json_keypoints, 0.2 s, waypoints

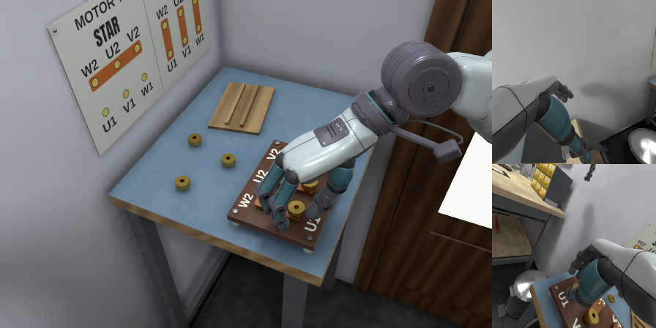R 635 -272 66, 17 13 -98, 75 62 21, 32, tips 22 32 153, 34 84 154, 9 84 154. L 824 151 330, 0 0 -100, -100 0 0, 119, tips 21 13 152, 30 -130 154, 6 -130 154. Base. Camera 518 105 570, 33 -62 -71, -90 -43 -4
{"right": {"points": [615.3, -288.1, 183.2, 615.7, -288.2, 60.5, 654.6, -256.0, 71.5], "thumb": [21.6, 31.5, 153.3], "index": [34.0, 83.5, 154.3], "middle": [8.8, 83.6, 154.4]}, "left": {"points": [824.4, 151.2, 450.1, 754.9, 151.2, 330.1, 893.9, 151.2, 330.1], "thumb": [21.4, 13.5, 151.9], "index": [30.0, -129.6, 153.6], "middle": [5.8, -130.1, 154.5]}, "base": [0.0, 0.0, 0.000]}

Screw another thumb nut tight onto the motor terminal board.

{"right": {"points": [625.5, -297.2, 182.6, 619.5, -302.5, 60.3, 655.9, -269.0, 67.2], "thumb": [21.6, 32.5, 153.3], "middle": [8.8, 83.4, 154.3]}, "left": {"points": [825.1, 151.3, 449.6, 755.5, 151.3, 329.6, 894.5, 151.3, 329.5]}, "base": [0.1, 0.2, 0.000]}
